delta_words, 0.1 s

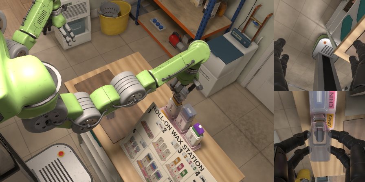R 295 915 651, -1 100 -1, -88 -1 -47, 33, tips 18 -24 146, 18 25 146, -18 25 146, -18 -24 146. L -306 938 963, 0 100 0, 90 0 -43, 126, tips 18 74 147, 18 -74 147, -18 -74 147, -18 74 147. Base. Camera 1133, 8 82 57, 100 -10 0

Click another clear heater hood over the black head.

R left 1 down 27 tipaway 0 close 15t500532484i500455474m500455474r500545475 L right 0 B500500500
